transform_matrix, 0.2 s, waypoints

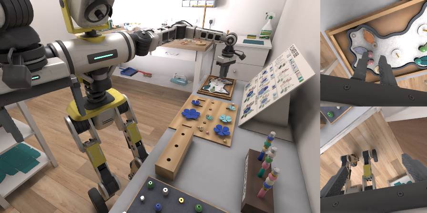R 352 -247 238, 0 0 -100, 0 -100 0, 110. L 284 647 55, 1 0 -100, -21 -98 0, 22. Base. Camera 705 -268 457, -61 57 -56, 68 73 0
right matrix: 1.000 -0.002 0.001 0.352 -0.002 -1.000 -0.001 -0.247 0.001 0.001 -1.000 0.238; gripper: 0.110
left matrix: 0.978 -0.209 0.006 0.284 -0.209 -0.978 0.000 0.647 0.006 -0.001 -1.000 0.055; gripper: 0.022
base: 0.000 0.000 0.000

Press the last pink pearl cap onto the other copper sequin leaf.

left matrix: 0.975 -0.224 0.007 0.302 -0.224 -0.975 0.000 0.605 0.006 -0.001 -1.000 0.069
